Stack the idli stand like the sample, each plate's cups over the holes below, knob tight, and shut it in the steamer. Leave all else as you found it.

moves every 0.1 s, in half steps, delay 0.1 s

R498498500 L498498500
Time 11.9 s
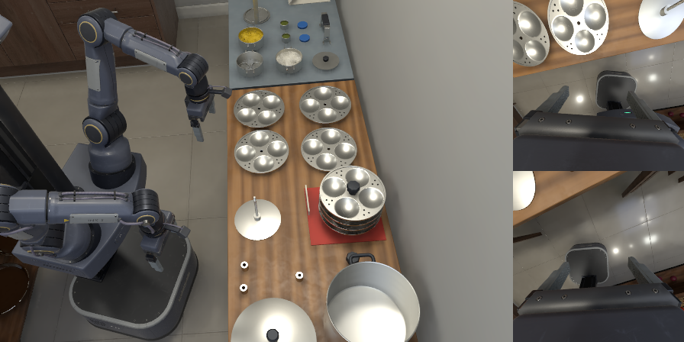C553 R407786390500600500475500403110e337696374 L431768488500600500475500403110e362695523

R498494500 L498494500
R498482500e502484500 L498482500e502484500
R498466500e502466500 L498466500e500466500
R498452502e500454500 L498452500e500454500
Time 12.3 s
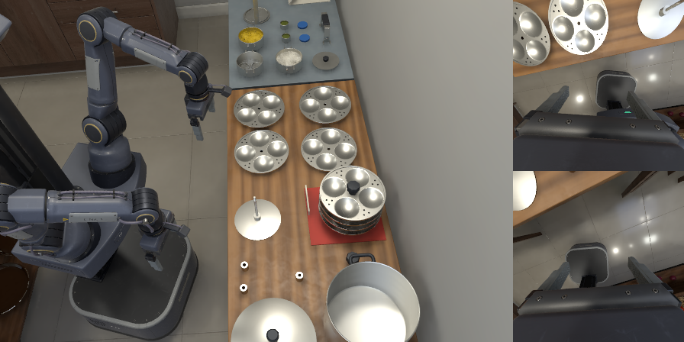C553 R407783390500600500475500403110e336695374 L431765488500600500475500403110e362694523

R498444502e498454500 L498444500e500454500
R498448500e498456500 L498446500e500456500
R498454500e500458500 L498452502e500458500
R498458500e502458500 L498458500e500458500
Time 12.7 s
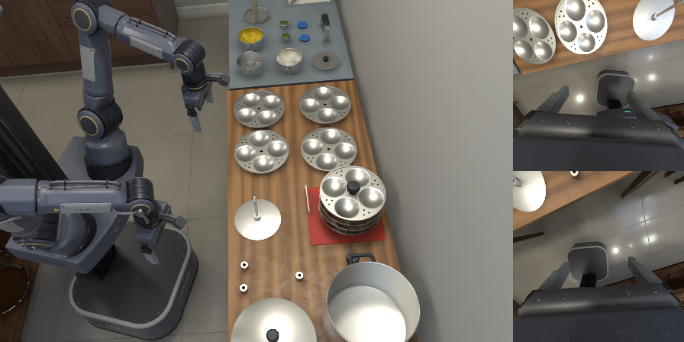C553 R407774390500600500475500403110e336686374 L431756488500600500475500403110e362685523

R498458500e502458500 L498460500e502458498
R498458500e502456500 L498458500e502456498
R498460500e502456500 L498460500e502456500
R498468500e506458500 L498468500e502456500
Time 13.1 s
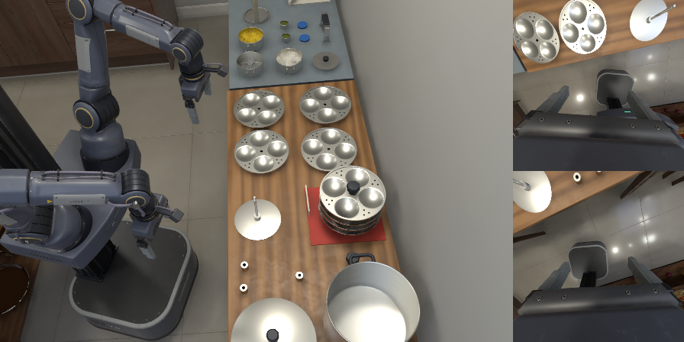C553 R407764390500600500475500403110e336677375 L431746488500600500475500403110e362676523

R498480500e506472498 L498482502e502470500
hold
L498498500
hold
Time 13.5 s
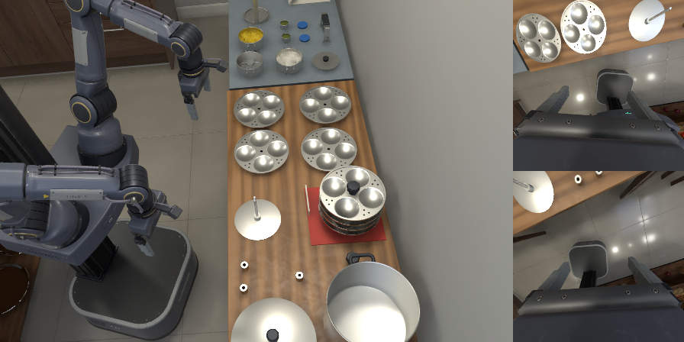C553 R407761390500600500475500403110e337671374 L431743489500600500475500403110e362670523

hold
hold
B504501502
B512505507
B523510514
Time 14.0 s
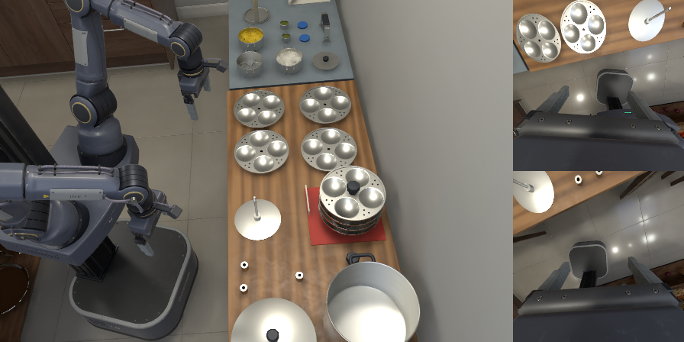C553 R407760390500600500475500403110e337671374 L431743489500600500475500403110e363670523

B534514520
B544518526
B552522531
R500500502 B558525535
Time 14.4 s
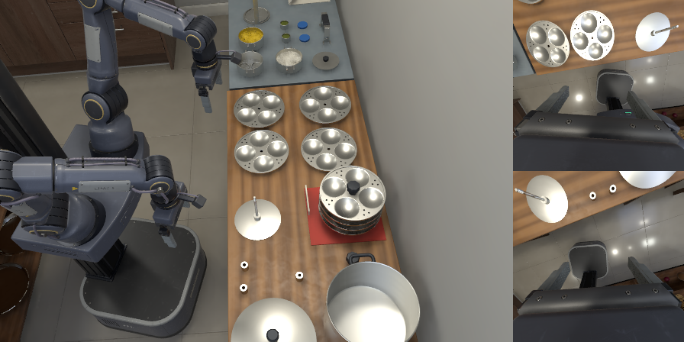C553 R424760397500600500480500402110e355671377 L443743496500600500480500402110e373670527

B561526536
B562527537
B563527538
B560526536
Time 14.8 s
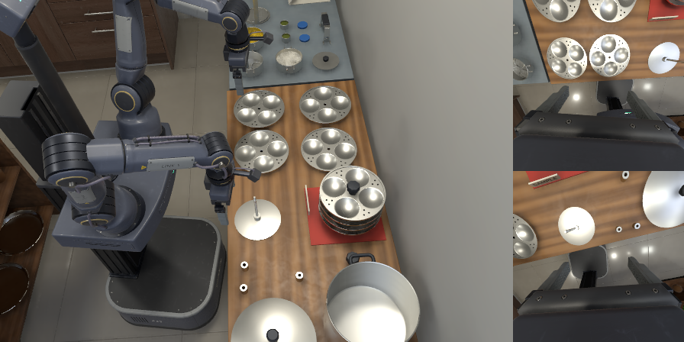C553 R457761413500600500491500400110e390671387 L465743514500600500491500400110e392670537

B556524534
B549521530
B542517525
B533513519
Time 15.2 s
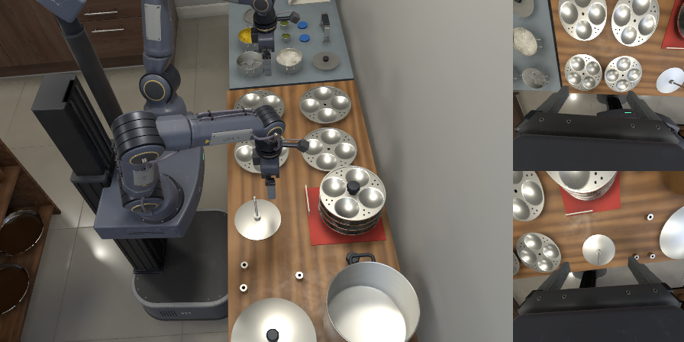C553 R485761432500600500501500400110e421671398 L484743533500600500501500400110e408670549

B522509513
B510504506
hold
hold
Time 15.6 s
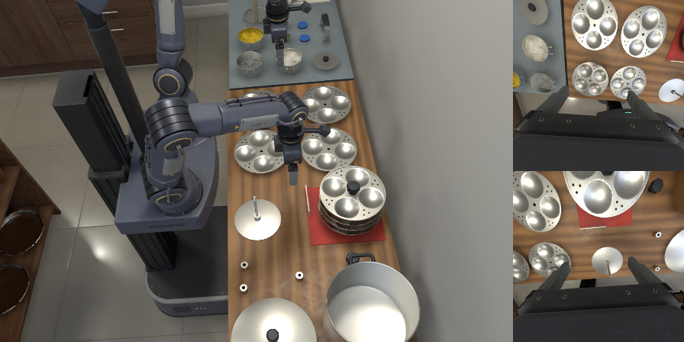C553 R497761441500600500505500400110e433671404 L491743542500600500505500400110e414670554

hold
hold
hold
hold
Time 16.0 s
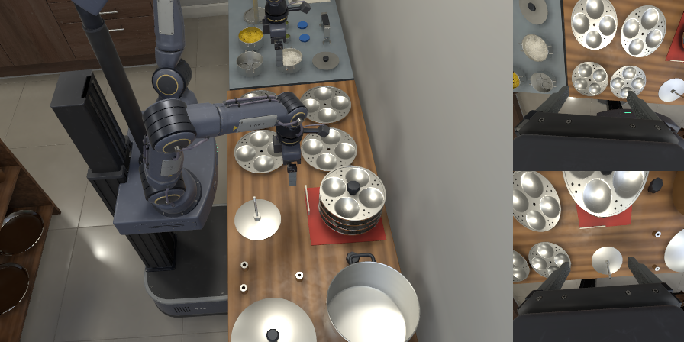C553 R496761440500600500505500400110e433671404 L490743541500600500504500400110e415670554

hold
R507516515500504500500 L513516493500504500500
R518536531502510500460 L529536486500506500460
R531556548502518500460 L550558478498512500460
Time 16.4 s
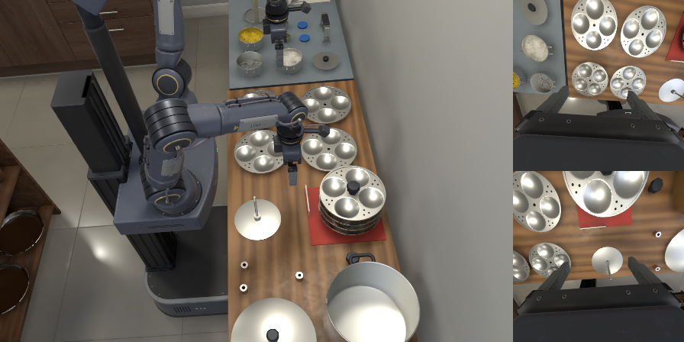C553 R496761440500600500504500400110e435672405 L491743541500600500504500400110e416670554

R538566559502524498460 L560570472498516500460
R541574565504530498500 L564576471498520500500
R541576567504534498500 L566578471498522498500
R539574565504534498460 L564576471496524498460
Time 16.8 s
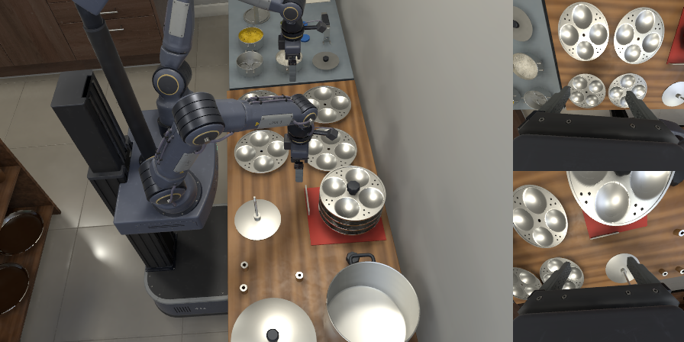C553 R504775452500600502487502401099e449676413 L503758535499600499493499400098e431674552

R539576567504534496460 L564578469496524500460
R541574565504530496460 L564578469496524500460
R540570561504528498466 L564576469498524500468
R534562553504522498500 L564576469498524498500
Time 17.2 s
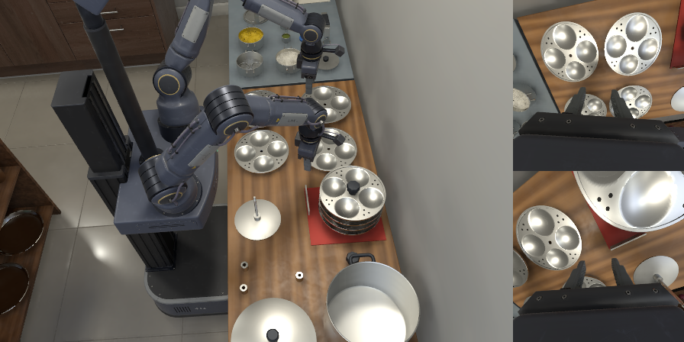C553 R512789464501600504467504406049e463685426 L516772530498600497478497402047e449682549

R527552544504516498500 L566578469498522498500
R518534529502508498500 L566578469496520500500
R511518519 L562572470498518500500
L554564474498516500500
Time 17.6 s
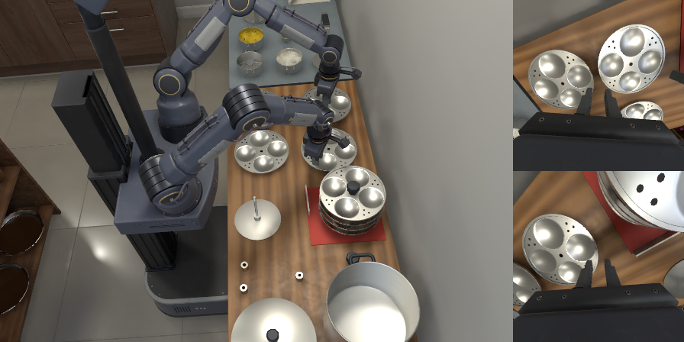C553 R519802475502600505454506412022e470693435 L530789524498600496462495407022e466695545

R498500502 L544550479498510498500
L529536486
L517520491500502498500
hold
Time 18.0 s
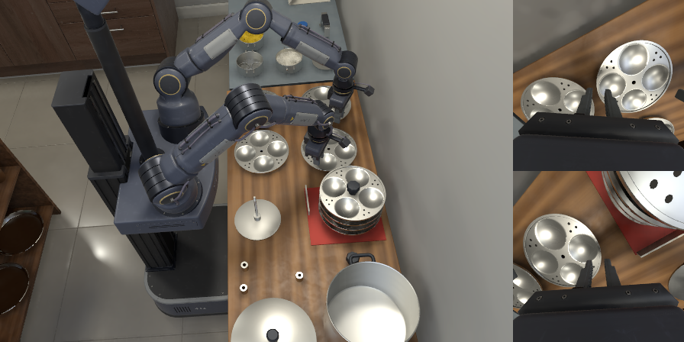C553 R520803477503600506453506412022e471694436 L541802519497600494454493412022e475707541

L500500498
hold
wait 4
R498498498 L496496500
hold
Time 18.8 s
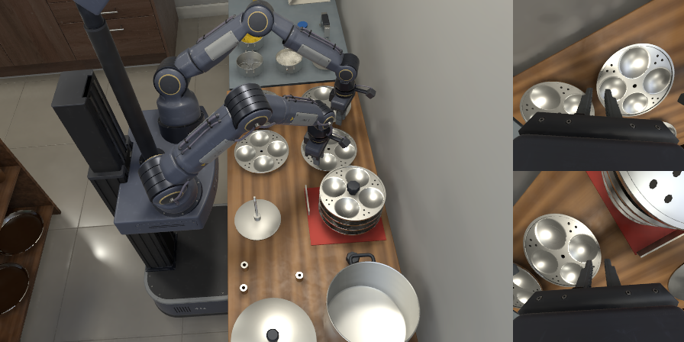C553 R520803477503600506453506412022e471694436 L542803518497600494453494412022e476709541

hold
hold
R498518500500500500494 L496518498500498500494
R496536498 L494536498
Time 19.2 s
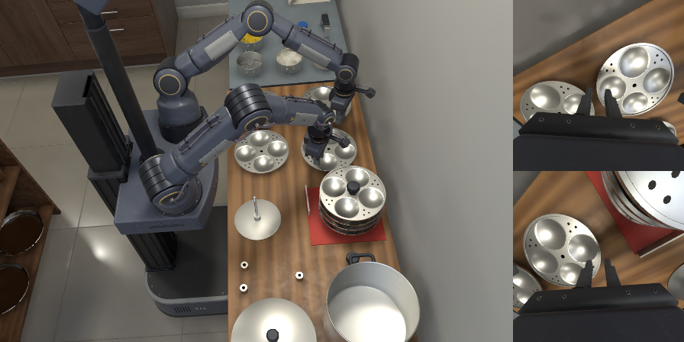C553 R520803476503600506453506412022e471694436 L542803518497600494453494412022e476708541

R498550498500498500500 L494548500
R498546498 L496544500
R498538498 L496536500
R498524498 L496524498
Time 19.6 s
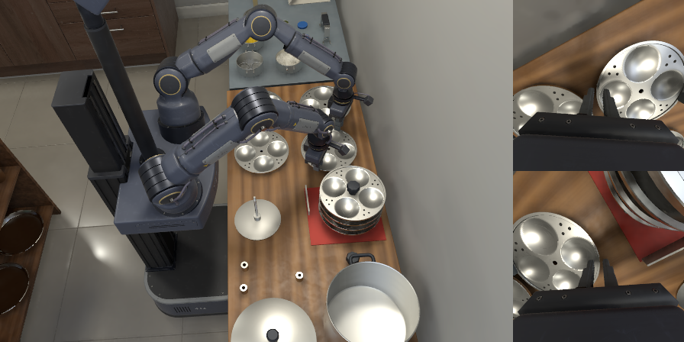C553 R520813476503600506454506411016e474698438 L541813518497600494454494411016e478712541

R498510500 L498510498
hold
hold
R498500500500500500484 L498498500500500500484
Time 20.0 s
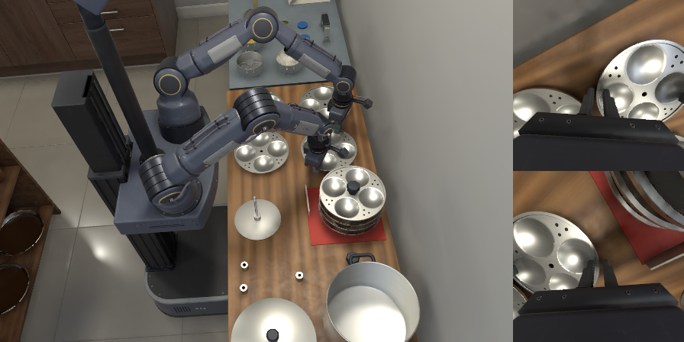C553 R520815476503600506454506411016e475700439 L541815518497600494454494411016e479714540

hold
hold
hold
hold
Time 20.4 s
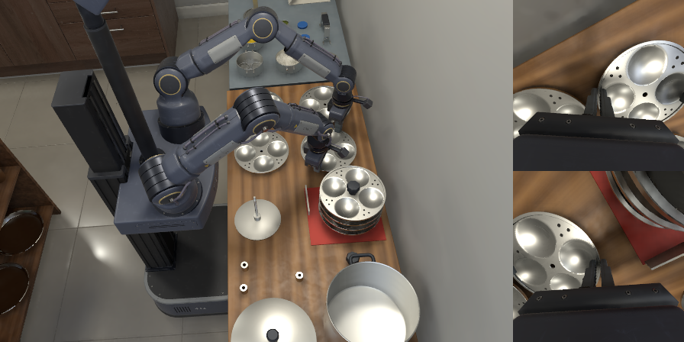C553 R520815476503600506454506411005e475700439 L541815518497600494454494411005e479714540

hold
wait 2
R498482498 L496482498
R498462496 L496460498500500500500
R501430492500496498500 L492428495500496500500
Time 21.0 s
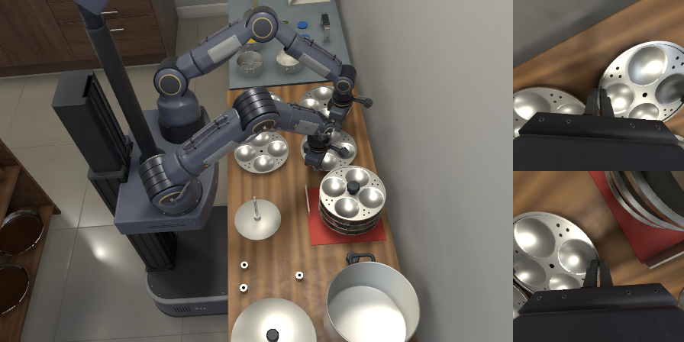C553 R520813476502600505454506411005e475700438 L541813518497600494455494411005e479713540

R499408484500492498500 L485408489500492500500
R490398469500488500500 L470398478500490500500
R477404456500486500500 L456402465500488502500
R466416443502486500500 L441416452500486502500
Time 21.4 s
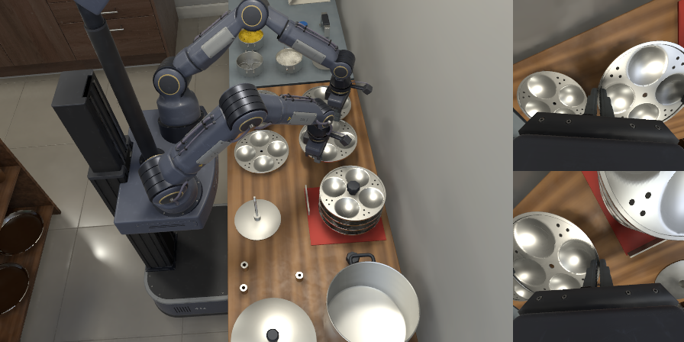C553 R519795472503600505460506408005e468690432 L537795515498600495461494408005e472702540

R457428433500484500500 L430430443498484502500
R449444426500482500500 L419444434498484500500
R443458424500482500500 L415456432498484500500
R444470422500482500500 L413470429500484502500
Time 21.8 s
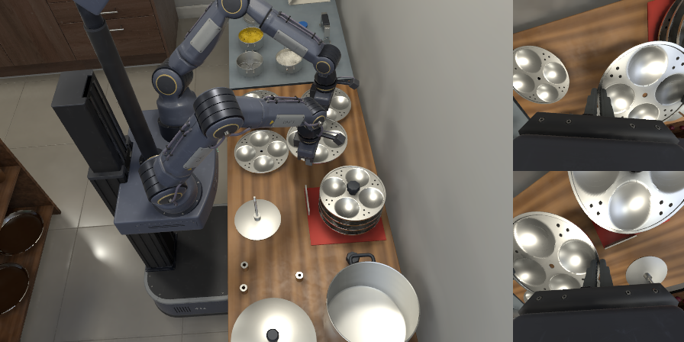C553 R510782458502600506472506404005e456680420 L523782503499600494472494404005e461689537

R444478420500480500500 L411478427498482502500
R443482424500480500500 L411482427498482502500
R443484424500482500500 L411482427498482502500
R441484425500482500500 L409482427500482502500e463474481
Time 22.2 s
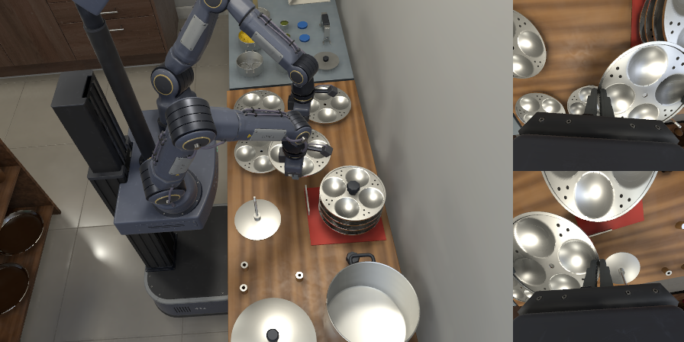C553 R500778444501600506484506401005e443674408 L507778490500600494484494401005e451680532

R443484428500482500500 L411482429498484500500
R441484427500482500500 L411482429498484500500
R441484429500484500500 L411484429498484502500
R439488429500484500500 L411488427498486502500
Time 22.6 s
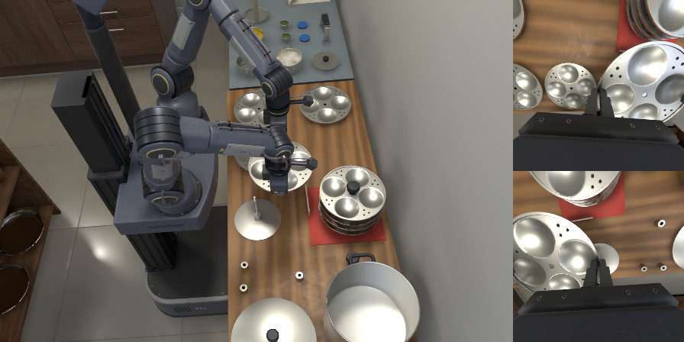C553 R488774428501600506497506400005e428671400 L489774475501600494498494400005e443674527

R437496429500484500500 L411494427498486500500
R439508435500486500500 L417508434498488500500
R446522446500490500500 L426520442498490500500
R461534461500492500500 L447532460500494502500
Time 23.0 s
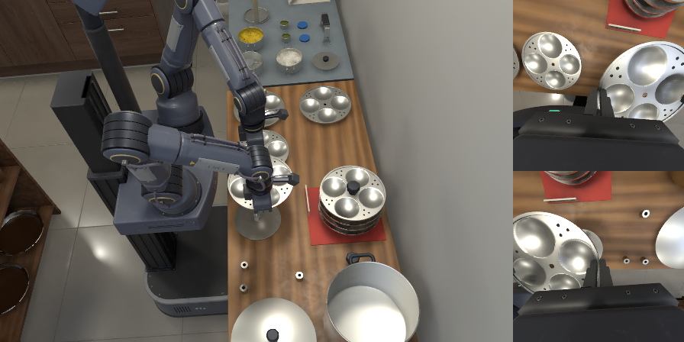C553 R474774412500600506510506401005e413670397 L469774459501600494510494401005e437671520

R478540478 L470538476500496500500
R490534493500498500500 L487534491
R496522500 L494522498
R498510502 L498508502498502500500
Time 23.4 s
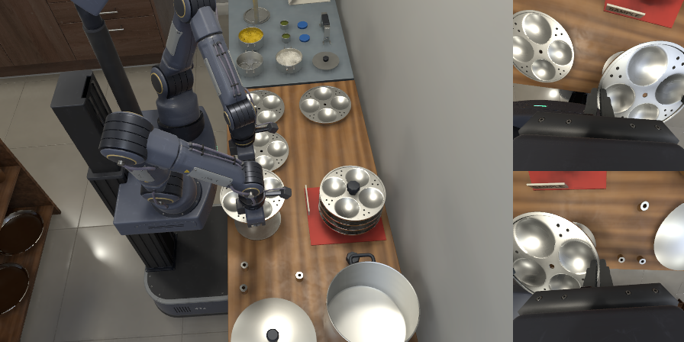C553 R470781408500600506513506401005e413670396 L464781454501600494514494401005e437673512

L498502502
hold
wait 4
R500498504 L498498504
hold
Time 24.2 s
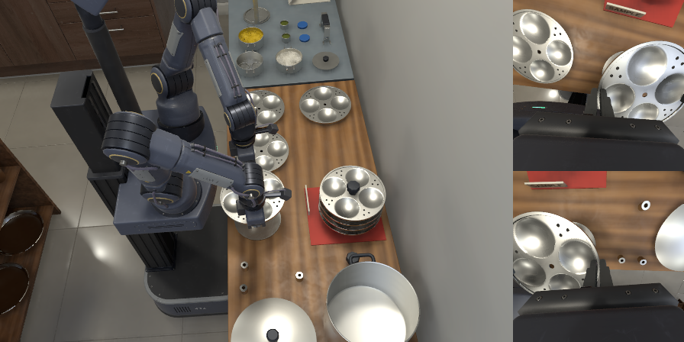C553 R470782408500600506513506401005e414670396 L464782454501600494513494401005e437673512

hold
hold
R500498502 L498500500
R504498500 L502500498
R504500498 L504502498
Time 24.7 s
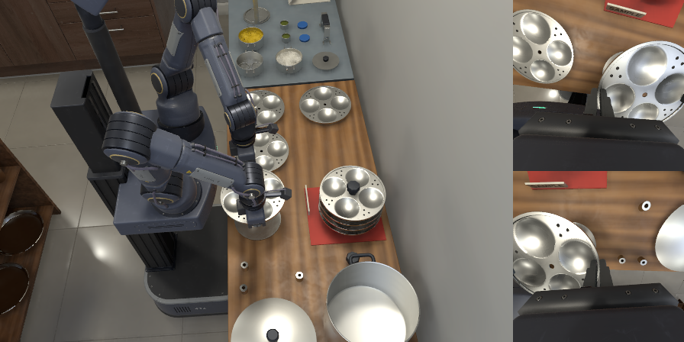C553 R470783408500600506513506401005e414670396 L464782455501600494513494401005e438673512

R502504500 L502504500
R498508502 L498508502
R498510502 L496510502
R498510502 L496510502
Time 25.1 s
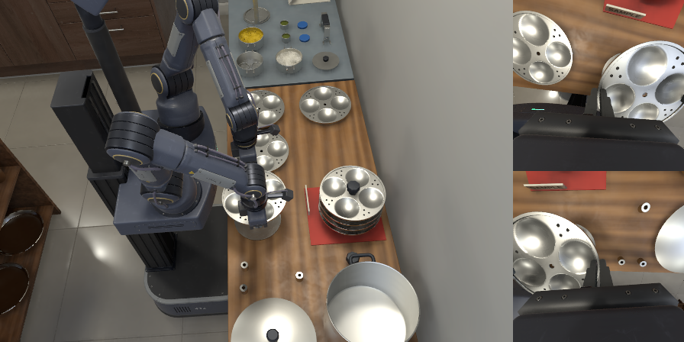C553 R471784408500600506513506401005e416670396 L465783454501600494513494401005e438674511

R498510502 L496510502
R498510502 L498510502
R500510502 L498512500
R500510502 L498512500
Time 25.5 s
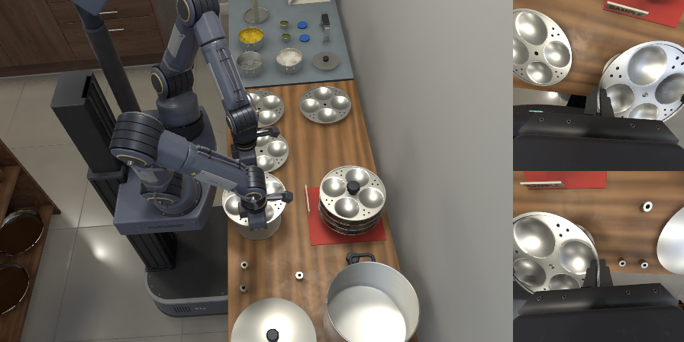C553 R471786408500600506513506401005e418670396 L465786454501600494513494401005e439674510

R498510502 L496510502
R498508502 L496506502
hold
L498500502
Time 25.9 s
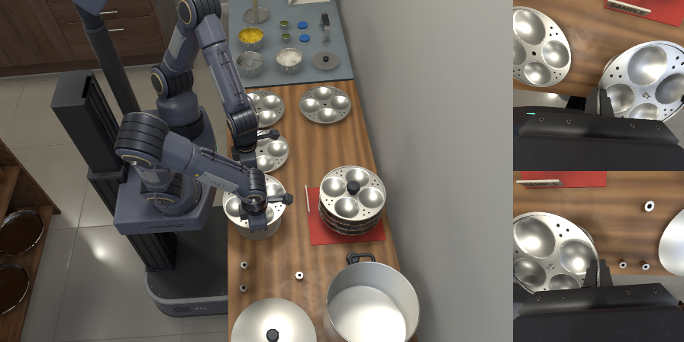C553 R471788407500600506513506401005e420671396 L465788454501600494513494401005e440675509

hold
hold
R498524502 L498524502
R498550502 L498552502
R500572502 L498574500
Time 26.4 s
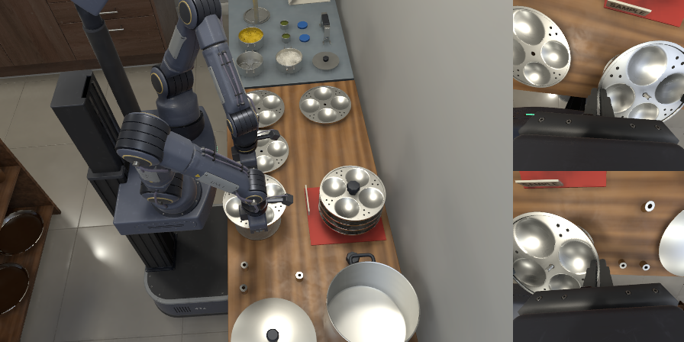C553 R471789407500600506513506401005e422671396 L465789454501600494513494401005e441675508

R500576502 L498576500
R498566502 L498568500
R498550502 L496552502
R498530504 L498530502
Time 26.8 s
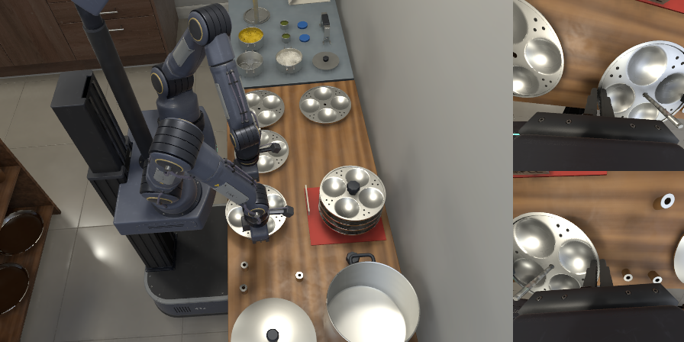C553 R471805407500600506513506401005e438676395 L465805454501600494513494401005e447682498

R498518504500500500514 L498518502500502500514
hold
L498502500
hold
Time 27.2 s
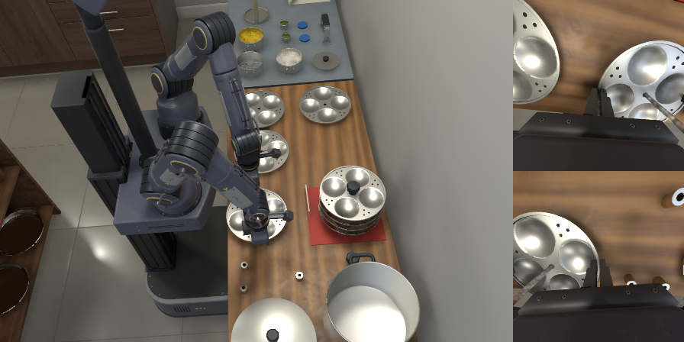C553 R471810408500600506513506401005e444679396 L465810454501600494513494401005e449685495

hold
hold
hold
hold
R496486500 L498484504
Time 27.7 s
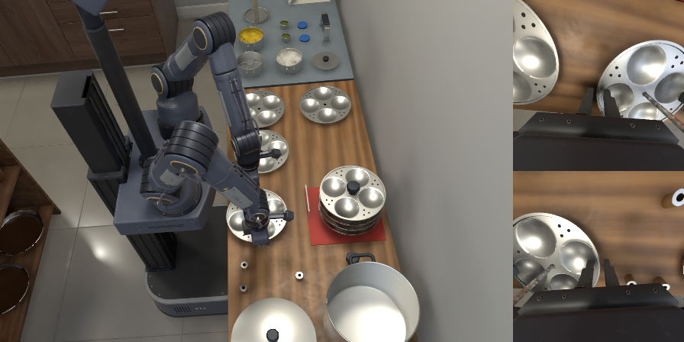C553 R471810408500600506513506401019e444679396 L465810454501600494513494401019e449685495

R492472493500502504523 L497468512498498500503
R480464476494506522500 L493458540498492498500
R469464460491510539500 L491460570500486500500
R461474451490512551500e523514492 L489470593500480500500
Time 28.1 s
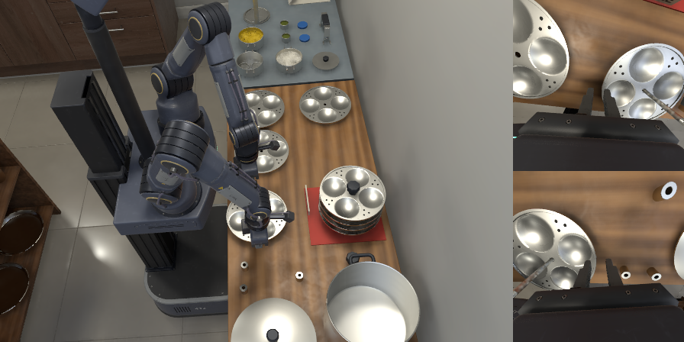C553 R469805404490599504510505401034e440677395 L464804459502600493516493402021e446681500

R458486449490512555500e547528489 L488486605500474500500
R460498449492510552500 L486498611500472500500
R463500453495508540500 L486502611502470500500
R472502466496504522500 L486504609502470500500
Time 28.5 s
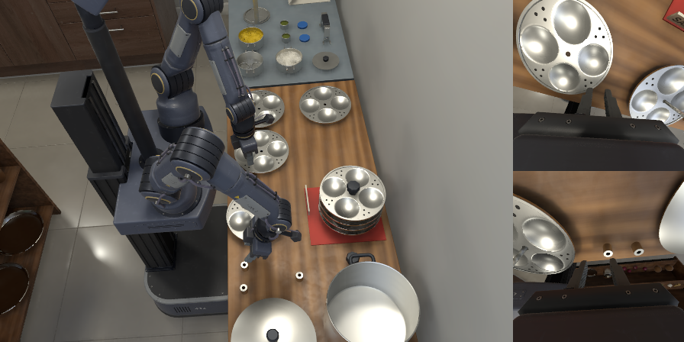C553 R461803394456590501501501400042e447681393 L462801480502600493533493406022e441674514

R482502477 L486504611500470500500
R493502489 L486504609500472500500
L486504605500476500500
L489504591502482500500
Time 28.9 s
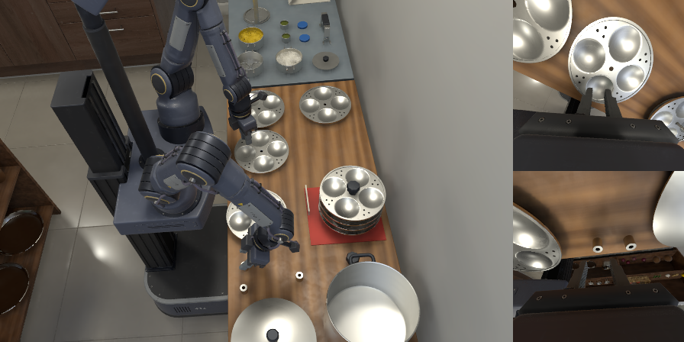C553 R458803389450587500500500400042e450684392 L459802503504600494552493415022e437671525

R498498502 L490504576502486500500
L492502550
L496500532
hold
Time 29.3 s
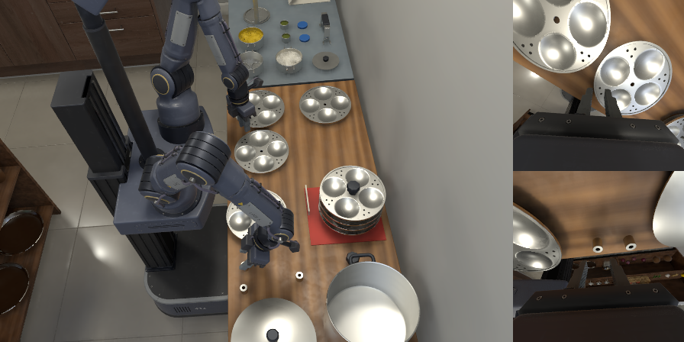C553 R458803389450587500500500400042e450684392 L458803516504600494559493420022e435671535

L498500506
hold
L498500500
hold
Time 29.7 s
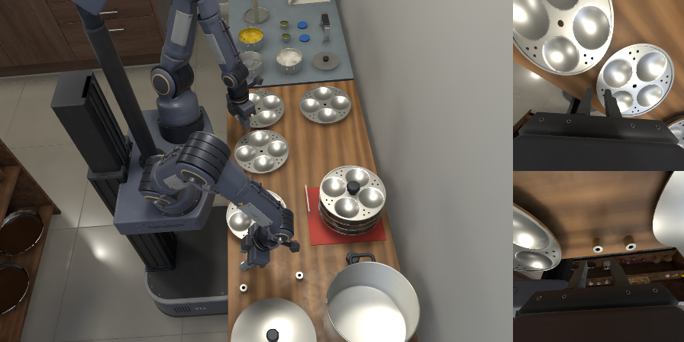C553 R458803389450587500500500400042e450684392 L458803517504600495559494419022e434671536

hold
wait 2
R498518500
R498538500
R498548500
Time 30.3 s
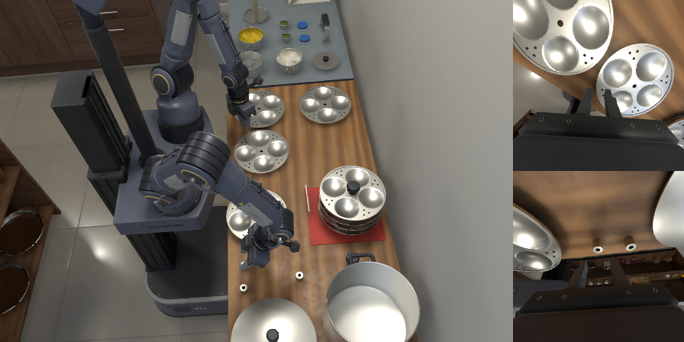C553 R458804389450587500500500400042e451684392 L458803517504600495559494419022e435671535

R500546500500500500500
R500536502
R498524502
hold
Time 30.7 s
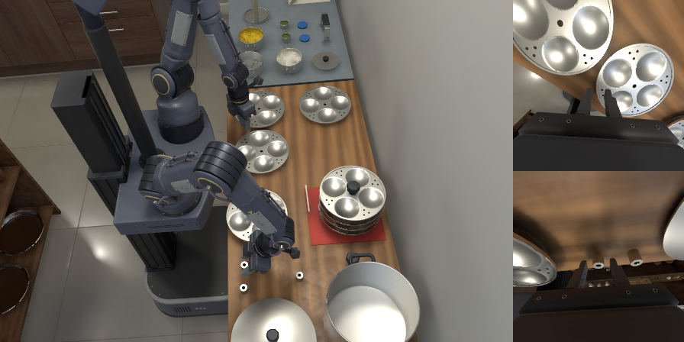C553 R458814389450587500500500400042e458691391 L458803517504600495559494419022e434671535

R498502500
hold
R500498500500500500460
R498498502500500500460
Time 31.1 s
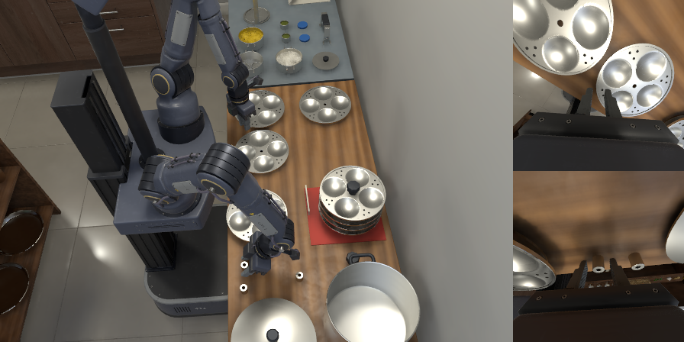C553 R458815389450587500500500400042e459692390 L458803517504600495559494419022e434671535

R498498502500500500460
R498498502500500500460
hold
hold
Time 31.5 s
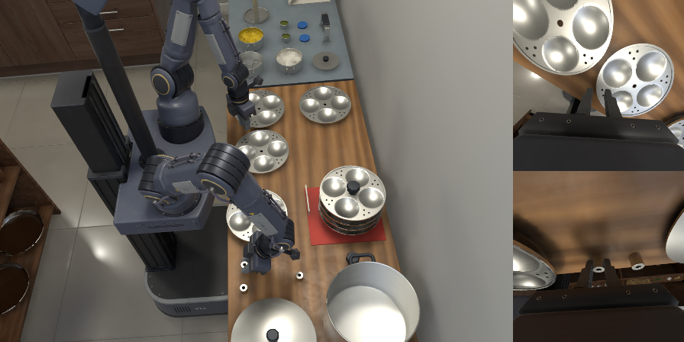C553 R458815389450587500500500400021e459691390 L458803517504600495559494419022e434671535

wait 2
R500482506
R501462518
R507440543
R511428563
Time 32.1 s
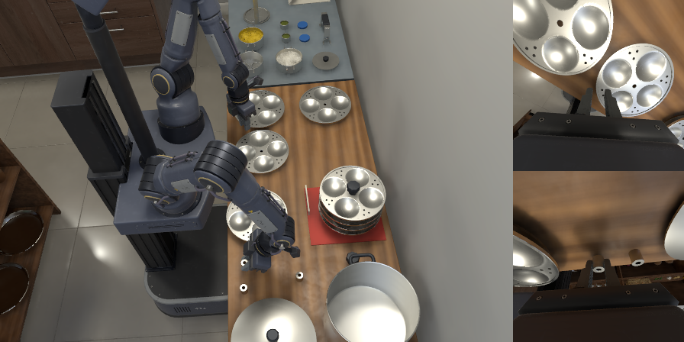C553 R459813390450587500500500400020e457689391 L458803517504600495559494419022e434671535

R514420577
R516418583
R516422583
R516420585
